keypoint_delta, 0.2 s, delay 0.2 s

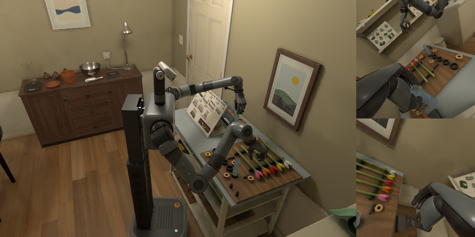R 424 894 938, -1 100 -1, 100 1 -2, 25, tips 17 26 123, 25 67 125, 6 68 125, -13 40 67. L 444 929 1467, 0 100 0, -23 0 97, 24, tips 17 -27 123, 25 -67 124, 6 -67 124, -13 -42 57. Base. Camera 1186, 0 56 83, 100 0 0

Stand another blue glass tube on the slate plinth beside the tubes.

R500500500t500500500i500500500m500501500r500500499 L525480599499501484505501518t502482495i499509497m500509497r500501500
